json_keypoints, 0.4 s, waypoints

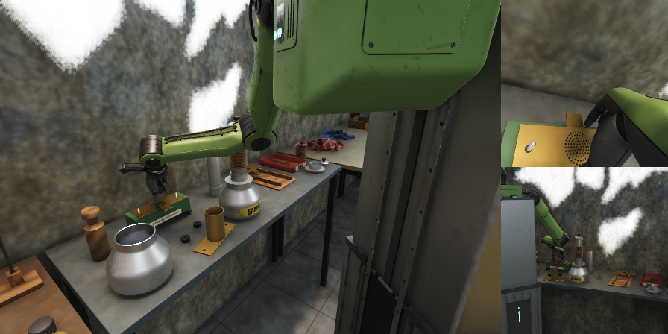R 395 -502 93, -2 -1 -100, 18 -98 1, 43, tips 15 7 124, 15 87 125, 6 43 75, -10 40 66. Base. Camera 224 304 480, -16 -93 -34, -98 18 -2
{"arm": {"points": [397.0, -500.1, 212.7, 389.0, -470.7, 92.4, 400.3, -533.1, 93.1], "thumb": [14.9, 6.7, 124.2], "index": [15.0, 86.9, 125.5], "middle": [6.4, 43.3, 74.6], "ring": [-10.1, 40.0, 66.1]}, "base": [0.0, 0.0, 0.000]}

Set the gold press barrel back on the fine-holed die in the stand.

{"arm": {"points": [393.2, -489.0, 245.3, 383.6, -456.8, 124.7, 396.2, -527.4, 126.2], "thumb": [14.9, 0.8, 124.2], "index": [15.0, 91.8, 125.5], "middle": [6.4, 43.3, 74.7], "ring": [-10.1, 39.9, 66.1]}, "base": [0.1, 0.0, 0.001]}
